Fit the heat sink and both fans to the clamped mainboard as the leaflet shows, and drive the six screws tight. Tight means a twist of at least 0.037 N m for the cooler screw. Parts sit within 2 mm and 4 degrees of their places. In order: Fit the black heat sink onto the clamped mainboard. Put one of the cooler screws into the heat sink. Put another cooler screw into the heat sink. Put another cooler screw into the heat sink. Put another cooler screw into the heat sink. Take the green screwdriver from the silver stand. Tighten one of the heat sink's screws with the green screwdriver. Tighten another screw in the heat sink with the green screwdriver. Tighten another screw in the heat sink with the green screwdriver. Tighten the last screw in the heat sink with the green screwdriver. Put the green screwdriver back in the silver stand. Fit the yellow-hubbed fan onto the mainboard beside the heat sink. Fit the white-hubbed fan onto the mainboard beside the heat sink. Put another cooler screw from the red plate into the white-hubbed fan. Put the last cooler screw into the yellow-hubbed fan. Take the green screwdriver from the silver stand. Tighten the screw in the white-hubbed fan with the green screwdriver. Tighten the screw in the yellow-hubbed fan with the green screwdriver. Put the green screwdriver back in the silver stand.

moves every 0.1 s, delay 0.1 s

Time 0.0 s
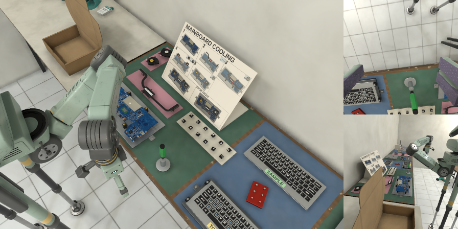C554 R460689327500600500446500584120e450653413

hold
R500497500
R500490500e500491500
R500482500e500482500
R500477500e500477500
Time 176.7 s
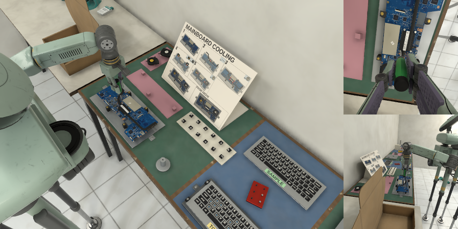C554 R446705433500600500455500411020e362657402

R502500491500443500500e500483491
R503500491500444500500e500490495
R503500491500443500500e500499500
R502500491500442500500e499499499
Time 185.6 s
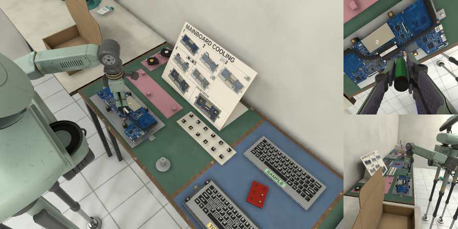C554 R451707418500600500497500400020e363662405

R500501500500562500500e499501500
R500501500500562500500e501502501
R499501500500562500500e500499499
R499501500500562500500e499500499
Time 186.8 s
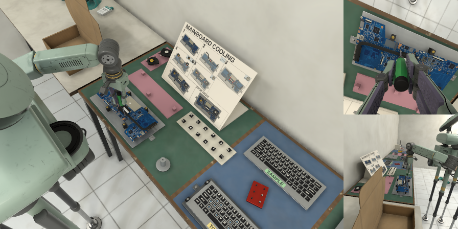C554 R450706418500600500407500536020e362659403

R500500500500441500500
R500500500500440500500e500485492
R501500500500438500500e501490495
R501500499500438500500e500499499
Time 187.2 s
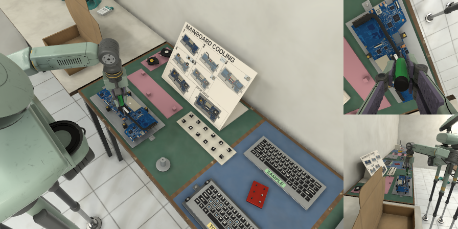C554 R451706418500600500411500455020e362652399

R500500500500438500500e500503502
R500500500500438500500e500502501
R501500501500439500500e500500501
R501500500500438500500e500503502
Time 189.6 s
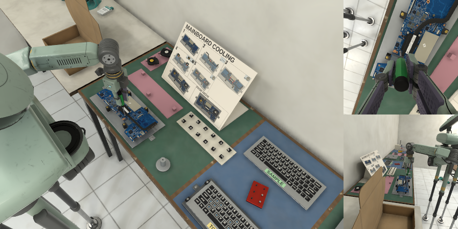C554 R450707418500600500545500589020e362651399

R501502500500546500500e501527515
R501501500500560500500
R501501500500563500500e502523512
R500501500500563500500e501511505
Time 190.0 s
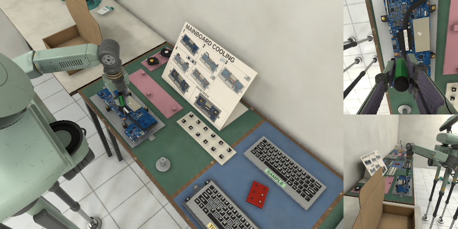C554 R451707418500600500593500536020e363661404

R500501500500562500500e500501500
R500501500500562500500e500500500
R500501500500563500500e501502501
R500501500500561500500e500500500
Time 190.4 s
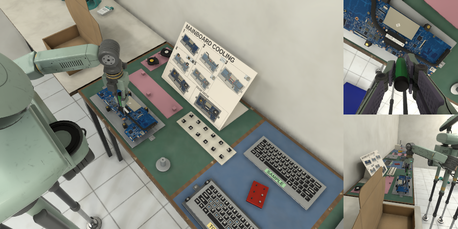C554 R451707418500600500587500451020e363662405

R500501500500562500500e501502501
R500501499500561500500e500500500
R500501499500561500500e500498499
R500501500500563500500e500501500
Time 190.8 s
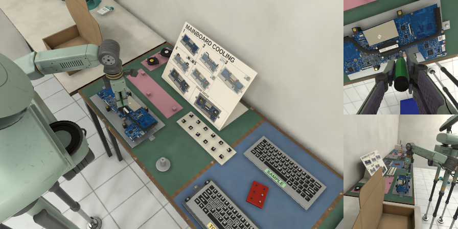C554 R451707418500600500520500402020e363662405

R500501500500563500500e499499499
R500501500500562500500e501504502
R500501500500561500500e501501501
R500501500500562500500e501497499
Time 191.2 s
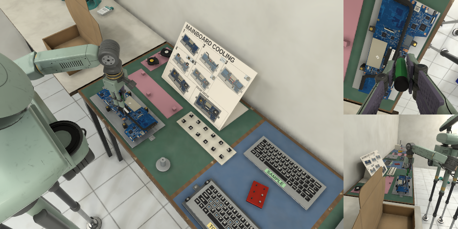C554 R451707418500600500438500422020e363663405

R500501500500563500500e499499499
R499501500500562500500e499500499
R500501500500561500500e500503501
R500501500500562500500e501502501
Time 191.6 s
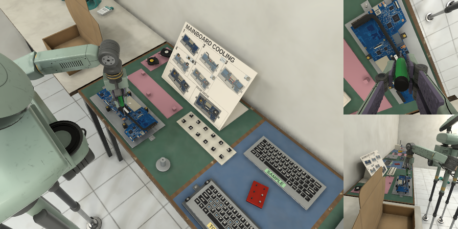C554 R450707418500600500400500497020e362662404

R500500500500558500500e499496498
R500498500500536500500e499489495
R500496500500506500500
R500496500500475500500
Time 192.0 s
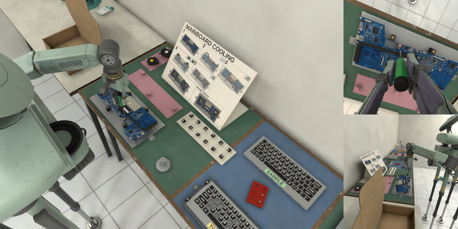C554 R450707418500600500412500547020e362659403

R500498500500452500500e499482491
R500500500500441500500
R500500500500439500500e500486492
R500500500500438500500e500495497
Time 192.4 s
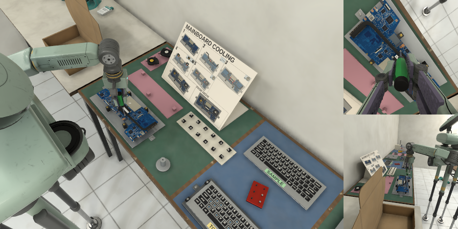C554 R450706418499600500403499474020e362652399

R501500500500439499500e500499499
R501500500500438500500e500501501
R500500500500440500500e500504502
R500500500500439500500e500502501
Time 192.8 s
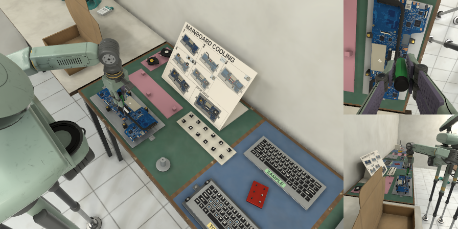C554 R451706418500600500456500410020e362652400

R500500500500438500500e500501501
R500500500500439500500e501499500
R500500501500439500500e501497499
R500500501500439500500e501499500
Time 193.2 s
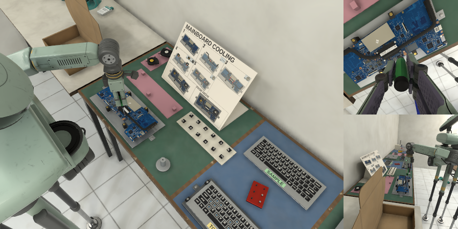C554 R451706418500600500540500408020e362652400

R500500500500438500500e500504502
R500500500500439500500e500501500
R500499500500438500500e501500500
R500499500500439500500e501498499
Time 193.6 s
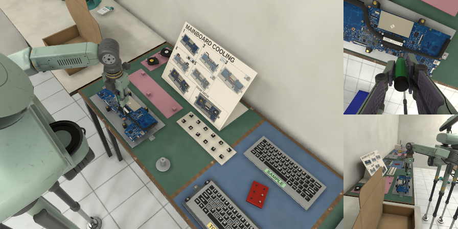C554 R451706418500600500596500471020e362652400

R500500500500438500500e500497498
R499500501500438500500e500499499
R499500500500439500500e500499499
R500500500500439500500e500503502
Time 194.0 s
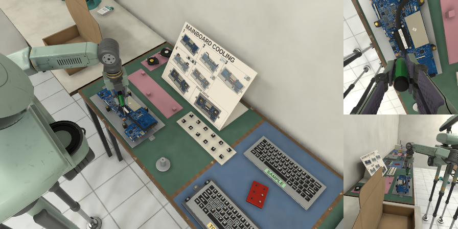C554 R451706418500600500585500553020e362652399

R500500500500442500500e501497499
R500500500500463500500
hold
R500500500500497500500
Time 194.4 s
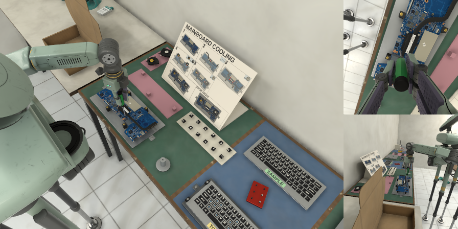C554 R450706418500600500544500590020e362650398

hold
hold
R500502500
R500504500500504500500
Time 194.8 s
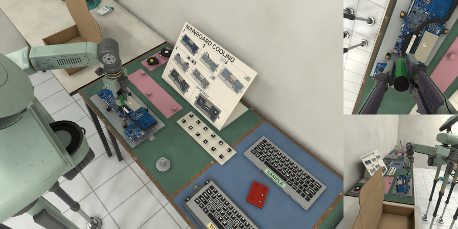C554 R451706418500600500544500590020e362650398

R500504500500524500500
R500502500500547500500
R500501500500560500500e501534517
R500501500500561500500e502529514
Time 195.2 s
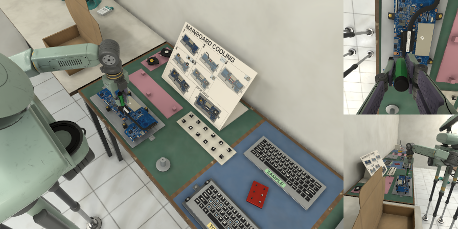C554 R451707418500600500584500555020e362658403

R501501500500561500500e500515507
R501501500500562500500e500500500
R500501500499563500500e501501501
R500501499499562500500e499501500
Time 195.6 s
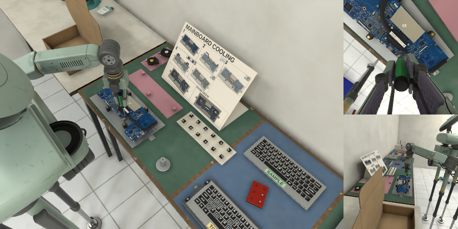C554 R451707418500600500596500471020e363662405

R500501499500562500500e499501500
R500501499500562500500e499501500
R500501500500561500500e500501500
R500501500499562500500e500500500
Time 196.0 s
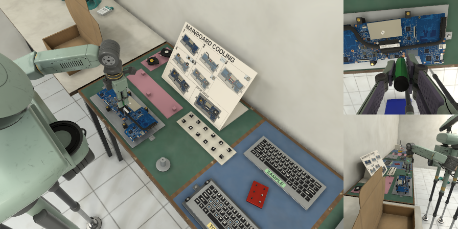C554 R451707418500600500539500408020e363662405

R500501500500561500500e500499499
R500501499500562500500e499499499
R500501500500563500500e501504502
R500501500500563500500e499501500
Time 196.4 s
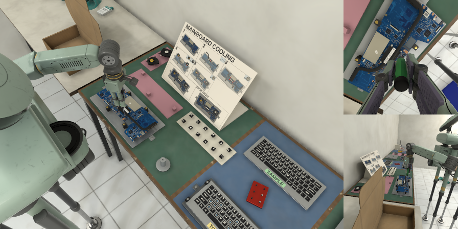C554 R451707418500600500456500410020e363662405

R500501500499563500500e499498499
R499501500500562500500e499500499
R499501500500562500500e500500499
R500501500500562500500e500503501
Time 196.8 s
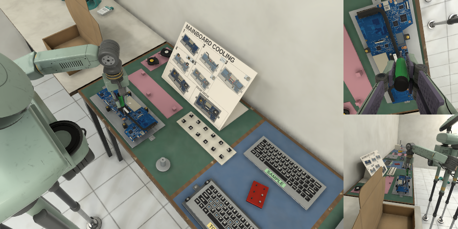C554 R450707418500600500403500477020e362662404

R500501500500562500500e500500500
R500500500500558500500e501499500
R500498500500535500500
R500496500500507500500e500492497
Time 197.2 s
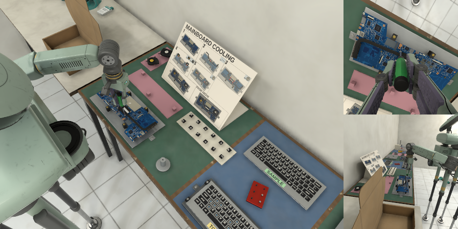C554 R450707418500600500412500548020e362662404

R500496500500475500500e500481492
R500498500500452500500e499473487
R500500500500441500500
R500500500500438500500e500484491
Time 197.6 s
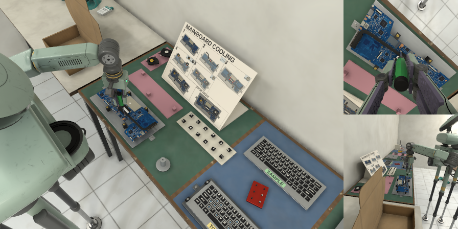C554 R450706418500600500400500496020e362653400

R500500500500438500500e500498499
R501500500500439500500e500501501
R501500500500440500500e500499500
R500500500500439500500e500504502
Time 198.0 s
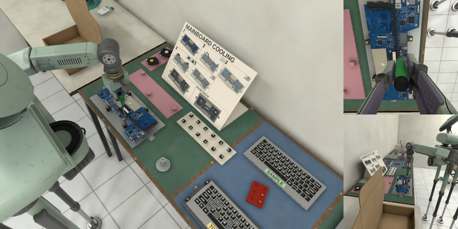C554 R451706418500600500438500422020e363651399

R500500500500438500500e499505502
R500500501500440500500e500500500
R501500500500438500500e501497499
R500500500500439500500e500498499
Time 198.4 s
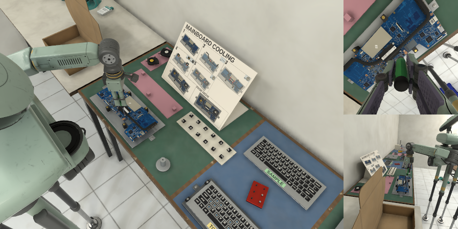C554 R451706418500600500519500402020e362652400

R500500500500439500500e500500500
R500500501500439500500e500503502
R500500501500438500500e500497498
R500500500500439500500e500497498
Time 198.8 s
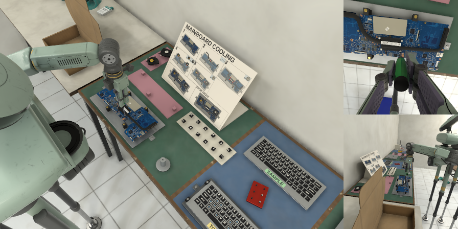C554 R451706418500600500587500451020e362652400

R499499500500439501500e500500500
R499499500500438500500e500503501
R500500500500438500500e500500500
R500500500500437500500e500497498
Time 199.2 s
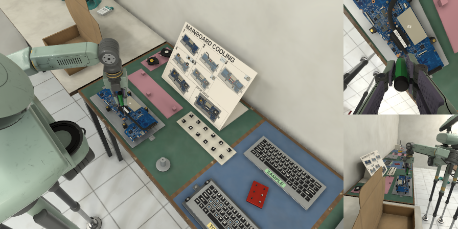C554 R451706418500600500594500534020e362652399

R500500500500438501500e500500501
R499500500500442500500e500495497
R500500500500463500500
R500500500500485500500
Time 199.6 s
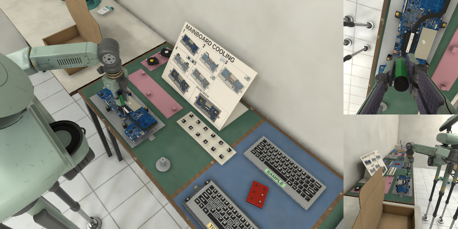C554 R450706418500600500546500589020e362650398

hold
hold
R499502500
R499504500500504500500
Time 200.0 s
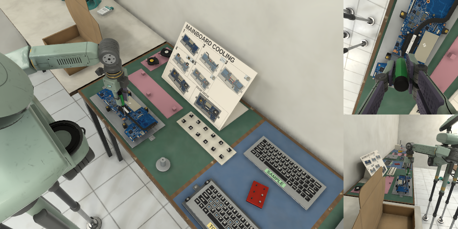C554 R450707418500600500544500590020e362649398

R500504500500524500500
R500502500500546500500
R501501500500559500500
R501501500500562500500
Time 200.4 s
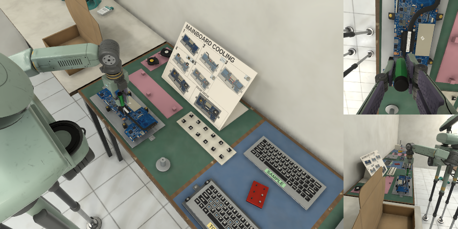C554 R450707418500600500583500556020e362657402

R501501500500563500500e501519509
R500501500499561500500e500505502
R500501500499563499500e500504501
R500501500500562500500e499499499
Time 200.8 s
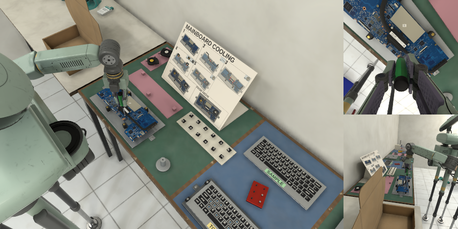C554 R451707418500600500596500472020e363662405

R501501499500563500500e501503502
R500501499500562500500e500501500
R500501499500562500500e500502501
R500501500500562500500e499501500
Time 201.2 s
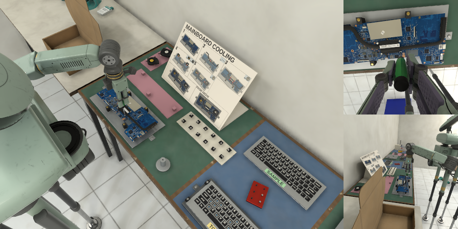C554 R451707418500600500540500408020e363662405

R500501500500562500500e500498499
R500501500499562500500e500500500
R500501500500562500500e500501500
R500501499500562500500e500500500
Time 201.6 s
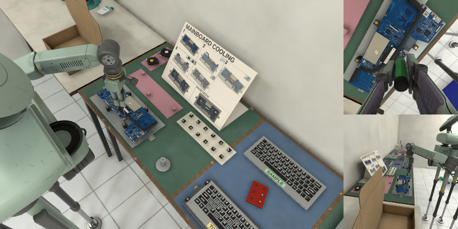C554 R451707418500600500455500411020e363662405

R500501499500562500500e500500500
R500501500500561500500e499498499
R500501500500562500500e501500500
R500501500500562500500e500503501
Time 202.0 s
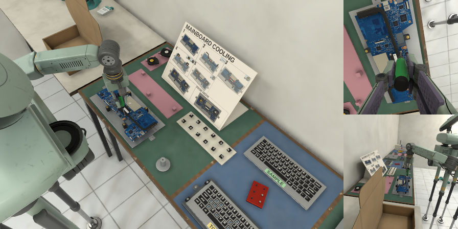C554 R451707418500600500403500476020e363662404

R499501500500563500500e500502500
R499500500499557500500e500503501
R500498500500535500500
R500496500500505500500
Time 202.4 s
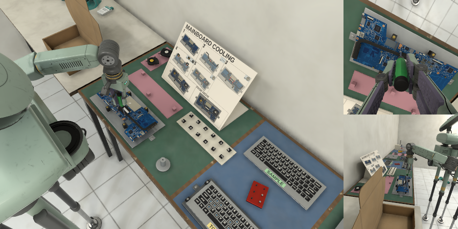C554 R450707418500600500412500548020e362663405

R500496500500475500500
R500498500500452500500
R501500500500441500500e499477489
R501500500500439500500
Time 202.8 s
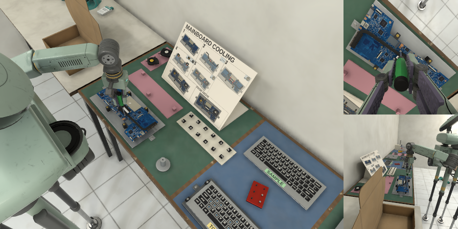C554 R451706418500600500400500496020e362656402

R500500500500438500500e500487493
R500499500500439500500e500498499
R501500500500438499500e500499499
R501500501500439500500e500498499
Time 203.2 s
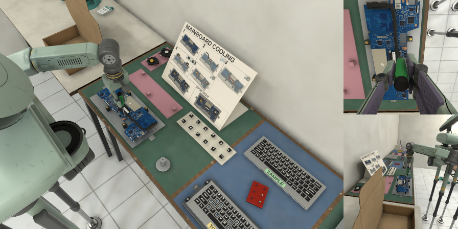C554 R451706418500600500438500422020e362652400

R500500500500438500500e500500500
R500500501500438500500e500500500
R500500501500438500500e500501501
R500500500500439500500e500504502
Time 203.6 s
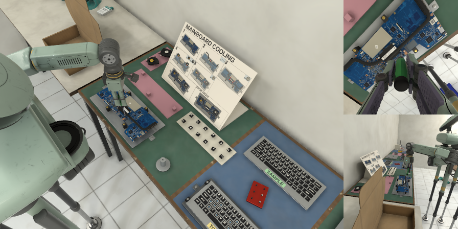C554 R451706418500600500520500402020e362652400

R500500500500439500500e500498499
R500500500500438500500e500498499
R499500501500438500500e500499499
R499500501500439500500e500500499
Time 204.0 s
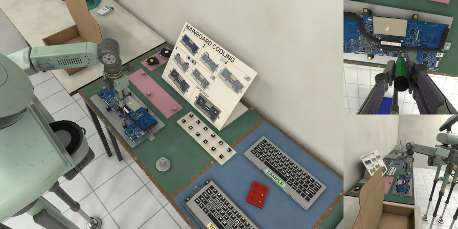C554 R451706418500600500587500452020e362652400

R499500500500439500500e500501500
R500500499500439500500e500504502
R500500500500438500500e500498499
R500500500499438500500e501497499
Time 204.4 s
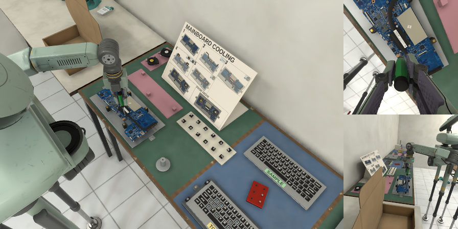C554 R451706418500600500594500535020e362652399

R499499500499439500500e500499499
R499500500500443500500e500494496
R499500500500463501500
hold
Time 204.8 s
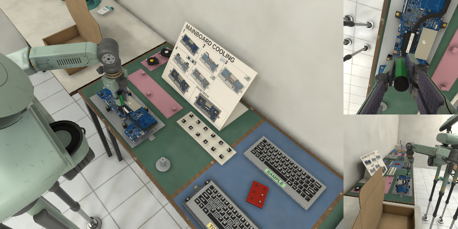C554 R450706418500600500546500589020e362649398

R501500500500497500500
hold
hold
R500502500
